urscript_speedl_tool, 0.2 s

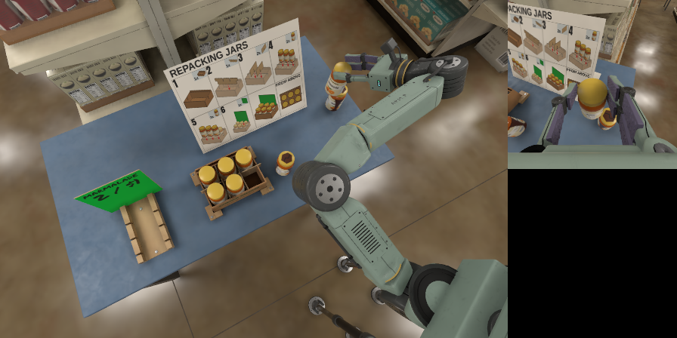R 260 585 504, -63 54 56, 66 -1 75, 50. Base. Camera 823, 0 94 33, 100 0 0

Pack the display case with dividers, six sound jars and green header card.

speedl(in_tool([-0.033, -0.236, -0.046, 0.21, 0.03, -0.16]), a=5)
rq_move(169)
set_base([0.000, 0.000, 0.00])
